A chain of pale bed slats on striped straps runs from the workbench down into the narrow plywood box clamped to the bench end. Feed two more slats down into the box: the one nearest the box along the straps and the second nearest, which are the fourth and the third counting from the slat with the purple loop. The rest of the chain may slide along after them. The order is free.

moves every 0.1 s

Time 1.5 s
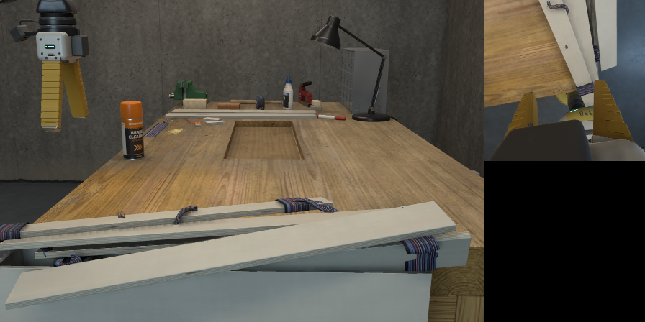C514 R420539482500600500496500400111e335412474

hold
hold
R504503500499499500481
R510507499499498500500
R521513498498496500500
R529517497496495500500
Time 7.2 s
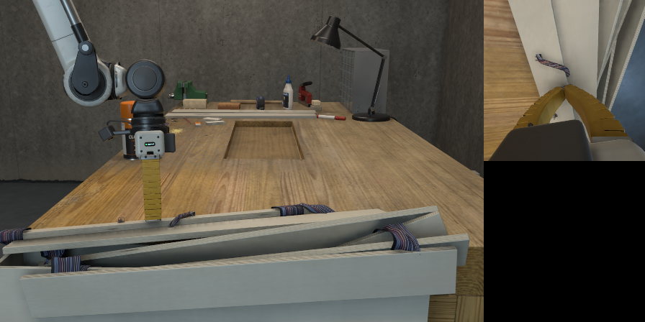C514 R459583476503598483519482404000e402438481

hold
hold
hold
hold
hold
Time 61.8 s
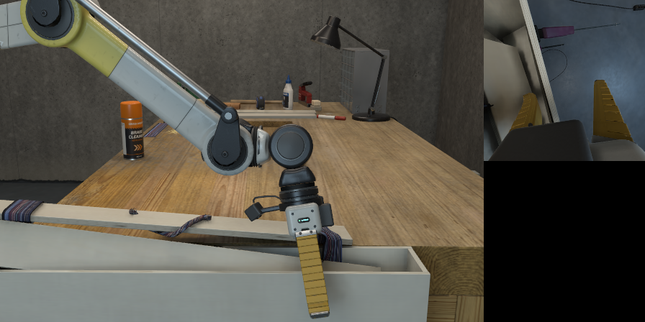C514 R531605433515594470492471405111e429490463

hold
hold
hold
hold
R500498500
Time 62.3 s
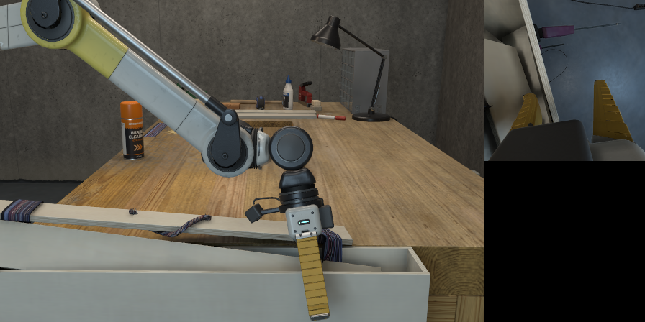C514 R531605433515594470492471405111e429491463

R500491500
R499479501
R498467501
R497459501
R496457500500500501500
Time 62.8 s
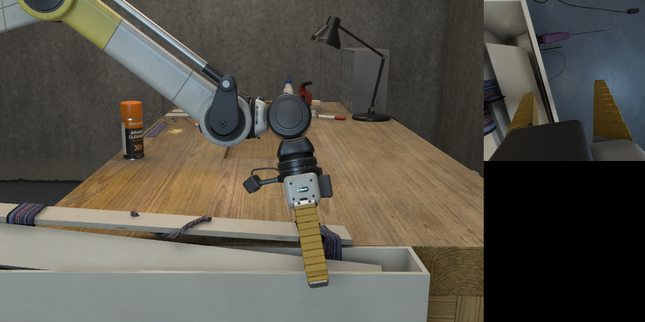C514 R530590433515594469491470405111e427480464

R492457504503500502500
R487457509506500503500
R481458513509499504500
R479459516511499505500
R479463516512499505500
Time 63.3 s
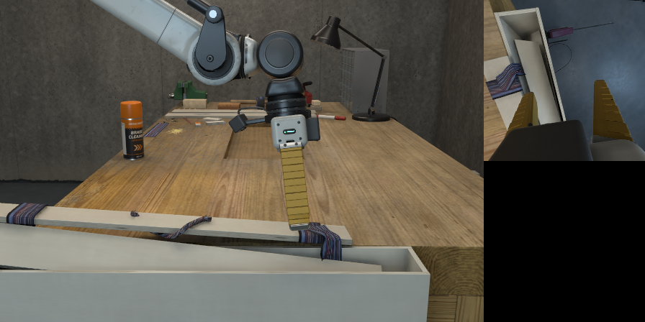C514 R522568439510598482494483402111e419461464

R481466515511499505500
R486475511508499504500
R492485506505499503500
R497494503
hold
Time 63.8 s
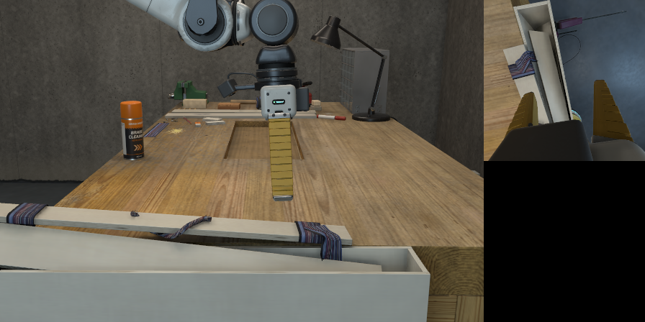C514 R517559443505600493496493400111e414453463

hold
hold
hold
hold
hold
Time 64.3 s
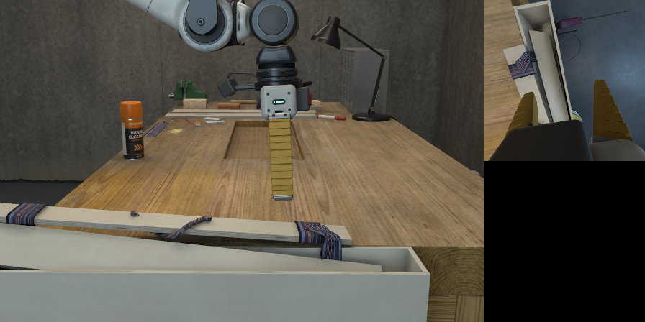C514 R517559443505600493496493400111e414453463

hold
hold
hold
hold
hold
